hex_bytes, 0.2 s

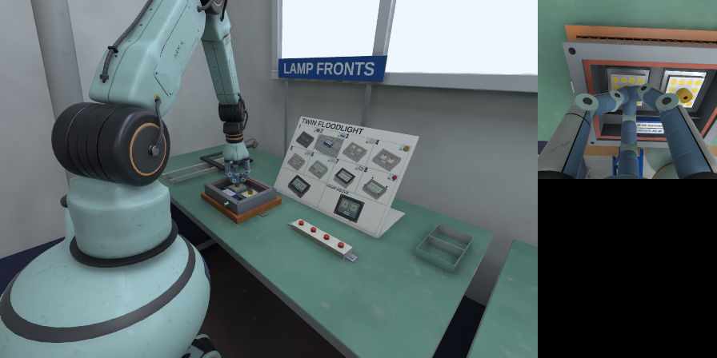R -117 387 845, 1 100 2, 24 2 -97, 0, tips 0 -4 145, 6 2 145, -3 5 145. Base. Camera 450, 0 41 91, 100 1 0

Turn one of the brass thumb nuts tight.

80780673E7F77F2797B0F8007B285A84D82788E7C0827881800800800
